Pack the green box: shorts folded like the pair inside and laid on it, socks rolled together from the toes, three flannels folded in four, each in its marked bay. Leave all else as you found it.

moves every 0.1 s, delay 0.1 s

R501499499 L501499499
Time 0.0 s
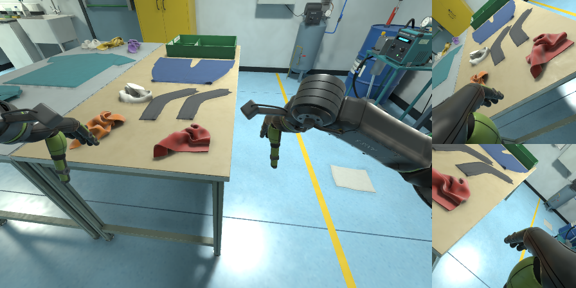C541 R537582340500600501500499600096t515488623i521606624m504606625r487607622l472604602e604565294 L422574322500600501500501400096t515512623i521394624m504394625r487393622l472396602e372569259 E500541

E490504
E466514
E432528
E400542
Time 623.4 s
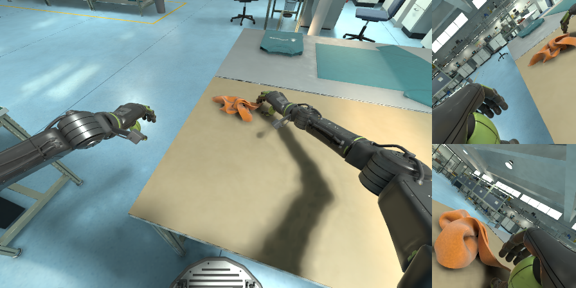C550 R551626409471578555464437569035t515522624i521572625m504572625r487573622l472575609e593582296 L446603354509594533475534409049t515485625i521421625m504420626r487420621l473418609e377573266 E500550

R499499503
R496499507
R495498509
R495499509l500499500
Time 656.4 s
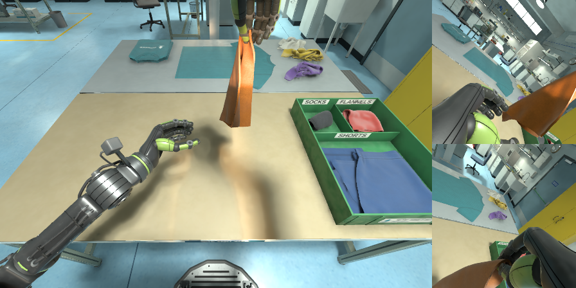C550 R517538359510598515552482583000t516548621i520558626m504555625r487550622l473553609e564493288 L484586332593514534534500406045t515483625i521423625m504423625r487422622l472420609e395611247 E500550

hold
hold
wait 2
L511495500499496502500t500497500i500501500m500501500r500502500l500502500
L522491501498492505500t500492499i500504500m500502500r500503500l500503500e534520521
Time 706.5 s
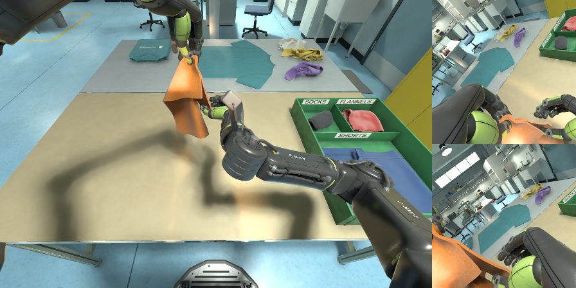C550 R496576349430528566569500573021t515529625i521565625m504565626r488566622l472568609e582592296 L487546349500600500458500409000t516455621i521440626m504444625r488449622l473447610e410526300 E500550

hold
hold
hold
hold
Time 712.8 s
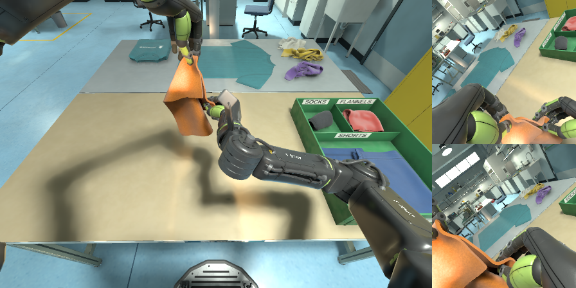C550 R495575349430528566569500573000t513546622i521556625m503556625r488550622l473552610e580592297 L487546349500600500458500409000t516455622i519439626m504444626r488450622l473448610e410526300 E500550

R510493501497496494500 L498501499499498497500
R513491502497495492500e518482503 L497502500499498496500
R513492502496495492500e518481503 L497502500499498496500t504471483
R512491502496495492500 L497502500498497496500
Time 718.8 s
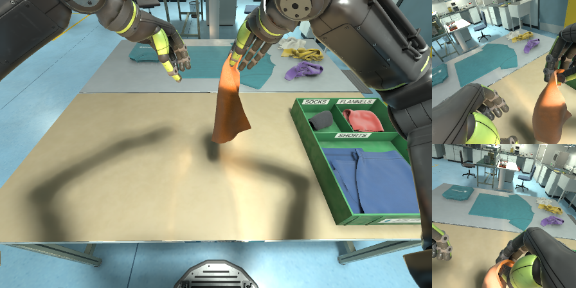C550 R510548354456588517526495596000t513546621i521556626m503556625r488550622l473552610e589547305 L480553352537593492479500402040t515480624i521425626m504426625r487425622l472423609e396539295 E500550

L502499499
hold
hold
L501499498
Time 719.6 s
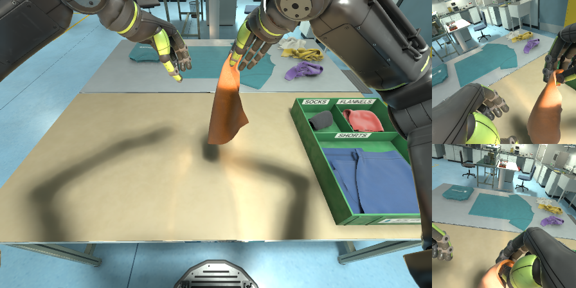C550 R510548354456588517526495596000t513546621i521556626m503556625r488550622l473552610e589547305 L481553352537593492479500402040t515480624i521425626m504426625r487425622l472423609e396539295 E500550

hold
hold
hold
hold
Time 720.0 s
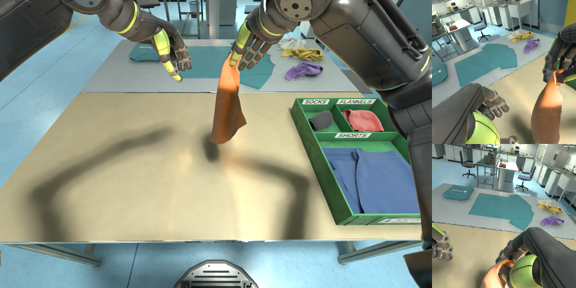C550 R510548354456588517526495596000t513546621i521556626m503556625r488550622l473552610e589547305 L481553352537593492479500402040t515480624i521425626m504426625r487425622l472423609e396539295 E500550

hold
hold
hold
hold
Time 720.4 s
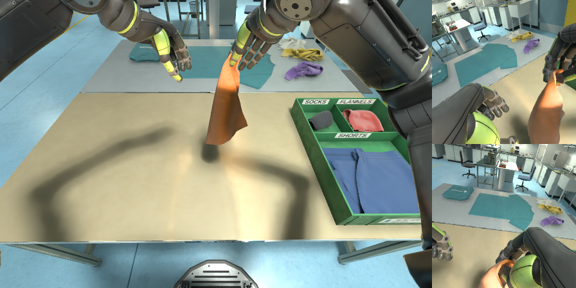C550 R510548354456588517526495596000t513546621i521556626m503556625r488550622l473552610e589547305 L481553352537593492479500402040t515480624i521425626m504426625r487425622l472423609e396539295 E500550

hold
hold
hold
hold
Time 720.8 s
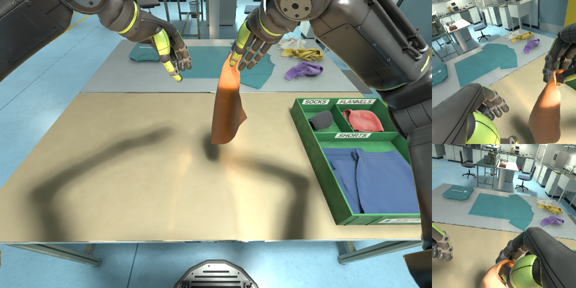C550 R510548354456588517526495596000t513546621i521556626m503556625r488550622l473552610e589547305 L481553352537593492479500402040t515480624i521425626m504426625r487425622l472423609e396539295 E500550

hold
hold
hold
hold
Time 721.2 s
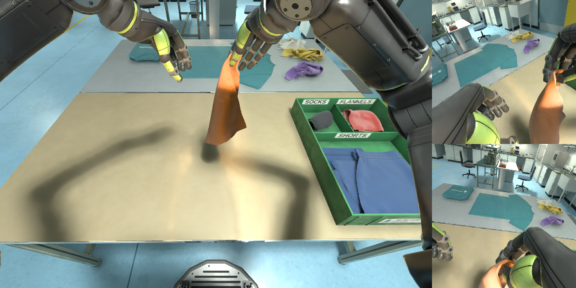C550 R510548354456588517526495596000t513546621i521556626m503556625r488550622l473552610e589547305 L481553352537593492479500402040t515480624i521425626m504426625r487425622l472423609e396539295 E500550

hold
hold
hold
hold
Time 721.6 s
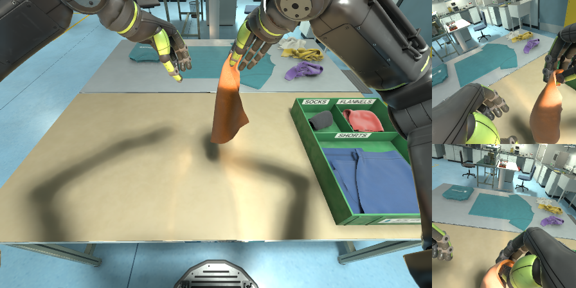C550 R510548354456588517526495596000t513546621i521556626m503556625r488550622l473552610e589547305 L481553352537593492479500402040t515480624i521425626m504426625r487425622l472423609e396539295 E500550

hold
hold
hold
hold
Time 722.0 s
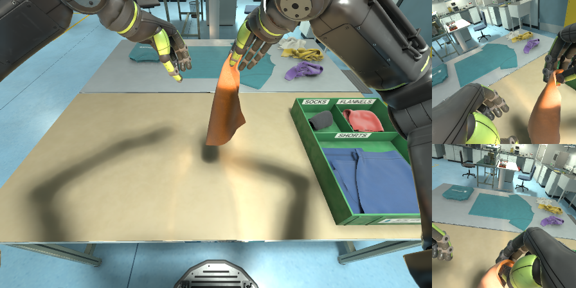C550 R510548354456588517526495596000t513546621i521556626m503556625r488550622l473552610e589547305 L481553352537593492479500402040t515480624i521425626m504426625r487425622l472423609e396539295 E500550

hold
hold
hold
hold
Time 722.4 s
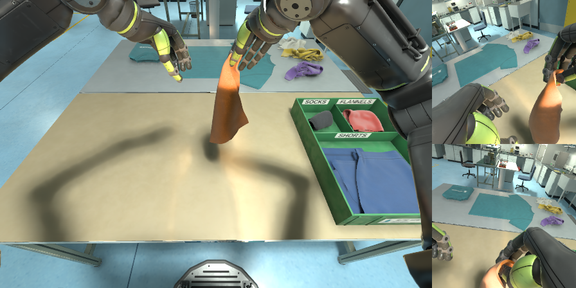C550 R510548354456588517526495596000t513546621i521556626m503556625r488550622l473552610e589547305 L481553352537593492479500402040t515480624i521425626m504426625r487425622l472423609e396539295 E500550

hold
hold
hold
hold
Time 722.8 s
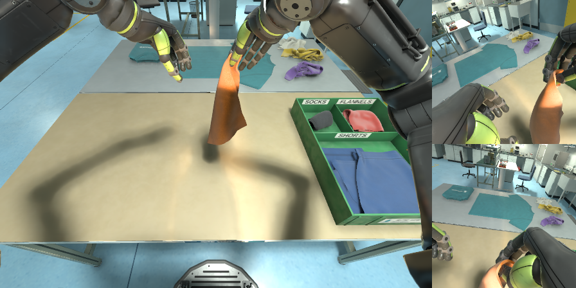C550 R510548354456588517526495596000t513546621i521556626m503556625r488550622l473552610e589547305 L481553352537593492479500402040t515480624i521425626m504426625r487425622l472423609e396539295 E500550

hold
hold
hold
hold
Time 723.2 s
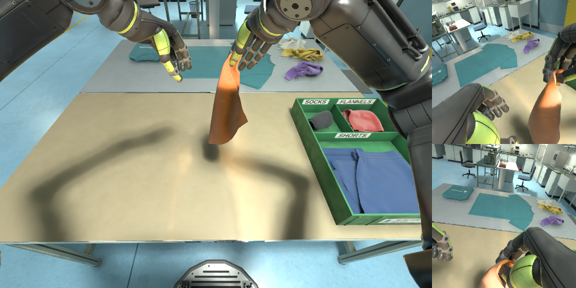C550 R510548354456588517526495596000t513546621i521556626m503556625r488550622l473552610e589547305 L481553352537593492479500402040t515480624i521425626m504426625r487425622l472423609e396539295 E500550

hold
hold
hold
hold
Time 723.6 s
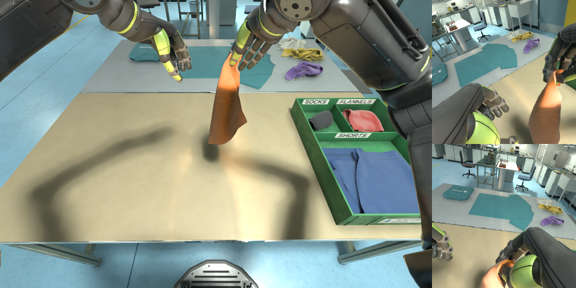C550 R510548354456588517526495596000t513546621i521556626m503556625r488550622l473552610e589547305 L481553352537593492479500402040t515480624i521425626m504426625r487425622l472423609e396539295 E500550

hold
hold
hold
hold
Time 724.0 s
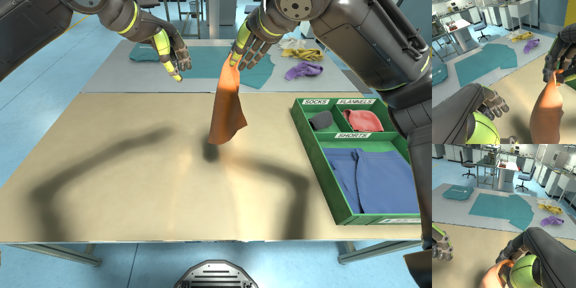C550 R510548354456588517526495596000t513546621i521556626m503556625r488550622l473552610e589547305 L481553352537593492479500402040t515480624i521425626m504426625r487425622l472423609e396539295 E500550

hold
hold
hold
hold
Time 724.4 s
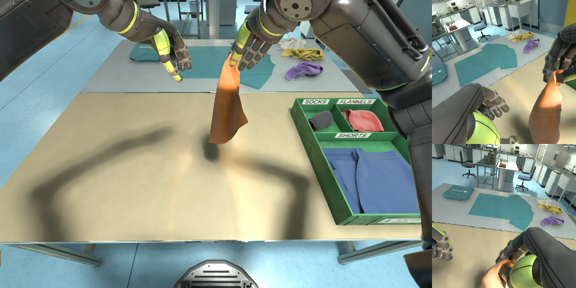C550 R510548354456588517526495596000t513546621i521556626m503556625r488550622l473552610e589547305 L481553352537593492479500402040t515480624i521425626m504426625r487425622l472423609e396539295 E500550

hold
hold
hold
R501498499 L499501498500499499500
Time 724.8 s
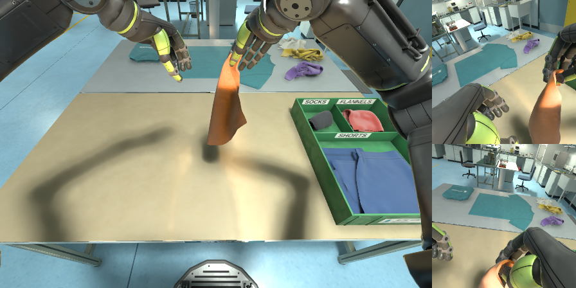C550 R510548354456588517526495596000t513546621i521556626m503556625r488550622l473552610e589547305 L481553352537593492479500402040t515480624i521425626m504426625r487425622l472423609e396539295 E500550

R502498499 L498504496500499498500
R502498499 L496506495501498496500
R502498499 L495506494501498495500
R502497500 L495507494500497495500
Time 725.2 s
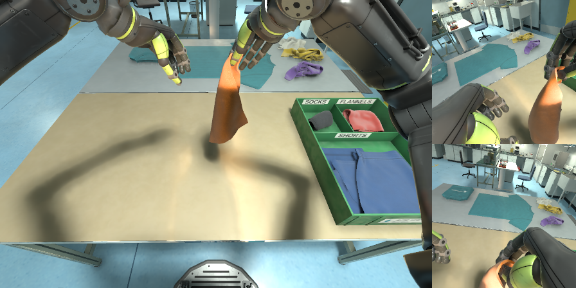C550 R510548354456588517526495596000t513546621i521556626m503556625r488550622l473552610e589547305 L480555351539592493480500402040t515480624i521425626m504426625r487425622l472423609e394541293 E500550

R502497500 L495509494500497495500i500501500
R503497500 L495510494501497494500
R503497500 L495511492501497493500
R503497500500500499500 L495511491501496493500
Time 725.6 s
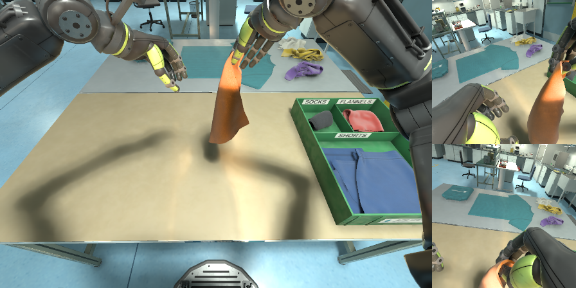C550 R511547355456588517526495596000t513546621i521556626m503556625r488550622l473552610e589547305 L478559349548588496485503401039t515481624i521426626m504426625r487425622l472423609e389545289 E500550

R503497500499500498500 L495512491500496492500r500501500
R503496500498501495500 L495512492500496492500
R502496500497501492500 L495513492501496492500
R502496501497501491500 L495513491501495491500
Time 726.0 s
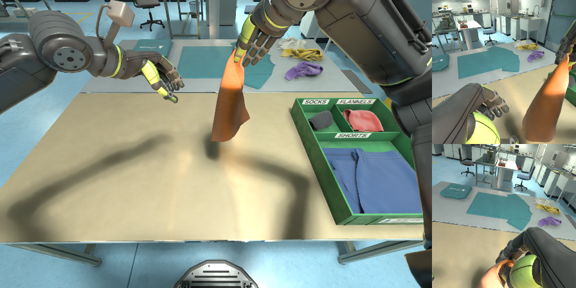C550 R512546355459590516526495596000t513546621i521556626m503556625r488550622l473552610e589545305 L476564346558582499492505400039t515481624i521426626m504426625r487426622l472423609e383550283 E500550

R502496501497501490500 L496513491501495491500t500499500l500501500
R503496500496501490500e489483502 L497513491501495491500
R503495500496501490500e490478500 L498513491501495490500
R503495501497502490500e491475498 L499513491500495490500e491507484
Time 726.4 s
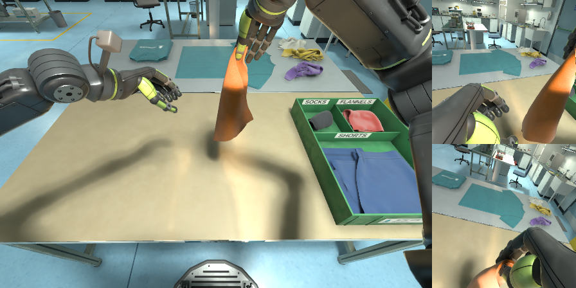C550 R513546356471595512527496596000t513546621i521556626m503556625r488550622l473552610e584539307 L475569344567574504499507400039t515480624i521426626m504426625r487426622l472424609e378555276 E500550

R503496501497502490500e491475497 L500513491500495491500m500501500
R503496501496501490500e490476497 L500513491501495491500
R504496501496501490500e489477497 L501512491501495490500
R503496501496501490500e488477496 L502511491501495490500
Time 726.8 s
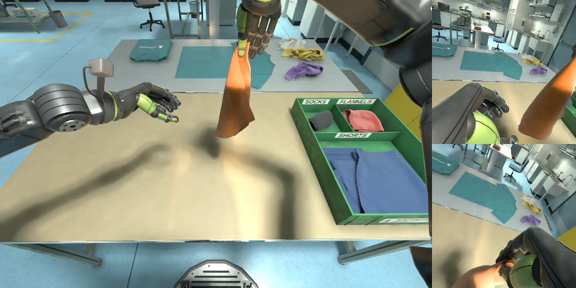C550 R515544357486599507529497596000t513547621i521556626m503557625r488550622l473552610e580528306 L474574340576564510507507400038t515480624i521426626m504426625r487426622l472424609e375559269 E500550

R503496501497501490500e487478495 L503511491501495491500i500501500r500501500
R503496501497501490500e486479495 L504511492501495491500
R504496501497502491500e486481495 L505510492501495491500
R503496501497502491500e484482495 L505510492500495491500
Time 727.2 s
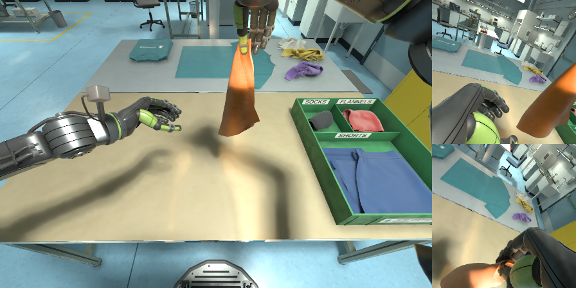C550 R516543357503600500530499595000t513547621i521556626m503557625r488550622l473552610e575519304 L475580337584551518517506402038t515480624i521427626m504427625r487426622l472424609e374564264 E500550

R503497501497501491500e484483495 L506509492500496491500t500499500
R503496501497501491500 L506508493501496492500
R503496501497501492500e484490497 L507508493501496492500
R503498501497501492500e484491497 L507508494501496492500
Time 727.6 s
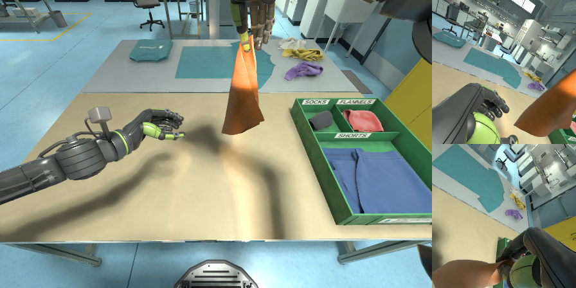C550 R518542358515599496532499595000t513547621i521556626m503557625r488550622l473552610e569512302 L477584335589540523523504403037t515479624i521427626m504427625r487427622l472424609e374571262 E500550

R502497500497501493500 L507506494501496493500
R502497500498501493500 L506505495500496494500
R503497500498500494500 L506505495500497494500m500501500l500501500
R503498500498500495500 L506504495501498495500
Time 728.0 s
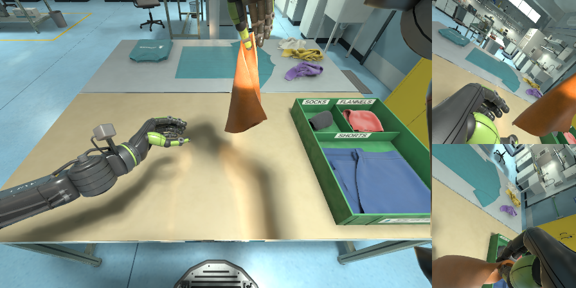C550 R519541359526596491533500594000t513547621i521556626m503557625r488550622l473552610e563509301 L479586333591530529529502404037t515479624i521427626m504427625r487427622l472424609e377580260 E500550

R503498499498501495500e489497499 L506503496501498496500
R502498499499501496500 L505502497500498496500
R501498499499500497500e491495497 L504502497500498497500
hold
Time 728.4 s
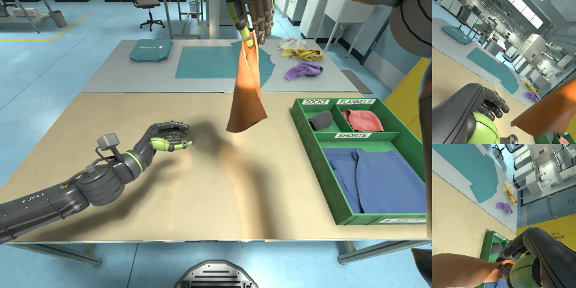C550 R520541359534593488534500594000t513547621i521556626m503557625r488550622l473552610e559508300 L481588332592522532533500406036t515479624i521427626m504428625r487427622l472425609e379585258 E500550

R501499499500500499500 L502499498
hold
R502499499
hold
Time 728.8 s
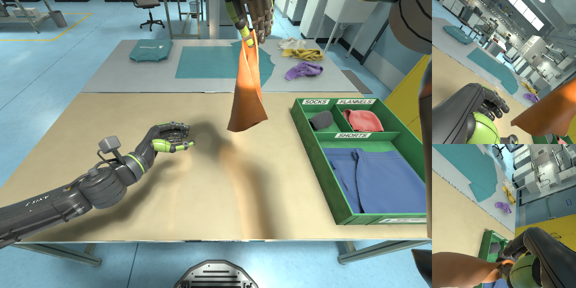C550 R520541359536593487534500594000t513547621i521556626m503557625r488550622l473552610e558507300 L482588332592521533534500406036t515479624i521427626m504428625r487427622l472425609e379587258 E500550

hold
R502499498
hold
hold
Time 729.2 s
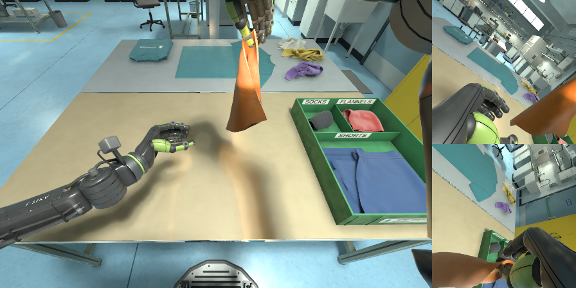C550 R520541359535593487534500594000t513547621i521556626m503557625r488550622l473552610e558507300 L482588332592521533534500406036t515479624i521427626m504428625r487427622l472425609e379587258 E500550

hold
hold
hold
R502499499501501501500 L501499499500499500500
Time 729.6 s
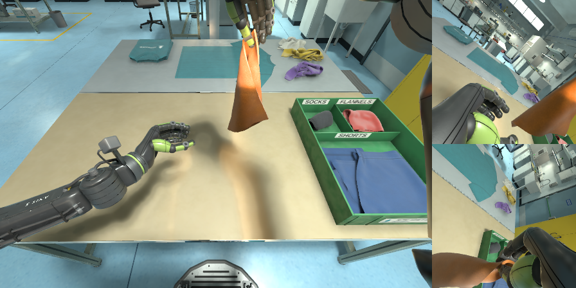C550 R520541359535593487534500594000t513547621i521556626m503557625r488550622l473552610e558507300 L482588332592521533534500406036t515479624i521427626m504428625r487427622l472425609e379587258 E500550

R502499499501503501500 L502499499
R502499500502504501500 L503499499500499500500
R501499500502505501500 L503499500500499500500
R502499500503505501500 L503499500500498500500
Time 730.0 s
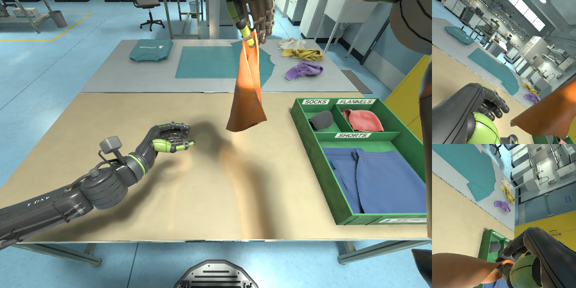C550 R520541360534593487537499593000t513547621i521556625m503557625r488550622l473552610e558507300 L482588332592521534535500406036t515479624i521427626m504428625r487427622l472425609e380588258 E500550

R502499500503505502500 L503499500
R502499500503506502500 L504499499500498501500
R502499501504507502500 L504498499500497501500
R502500501504508502500 L504498499500497501500
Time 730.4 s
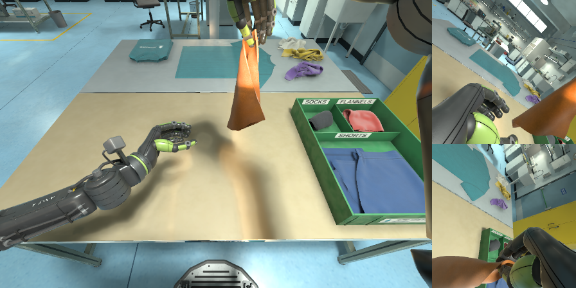C550 R520541360531594489544496590000t513547621i521556625m503557625r488550622l473552610e557507300 L483589332591521536537500407036t515479624i521427626m504428625r487427622l472425609e381589260 E500550

R502500501504508502500e495496498 L504499500500497501500
R502499501504508502500 L504499500499497500500
R501498501505509503500e494496497 L504499500499497500500
R501500501505509503500 L504499499500497501500
